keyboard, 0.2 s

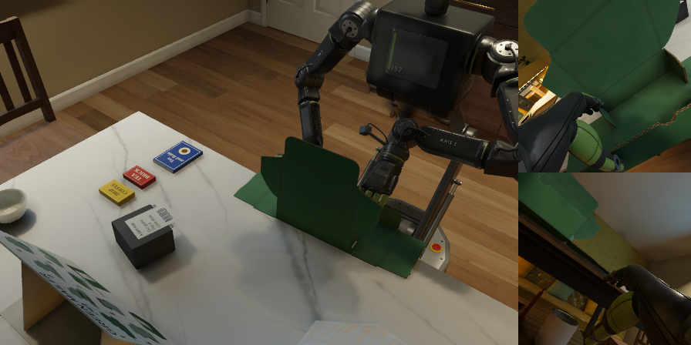R 61 1032 1193, -61 39 -69, -27 -92 -28, 96, tips 15 -10 124, 21 101 126, 4 104 126, -12 105 122, -27 99 105. L 277 897 940, -17 97 -18, 56 24 79, 96, tips 15 7 124, 21 -104 125, 4 -104 125, -12 -104 122, -28 -102 103. Base. Camera 1713, 0 64 77, 100 -1 0

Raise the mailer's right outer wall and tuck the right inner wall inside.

R> a8 r9 s13 i1 q1 l1 thumb 0 1 0 ring 0 -1 0 little 0 0 1 L> x15 middle -1 0 1
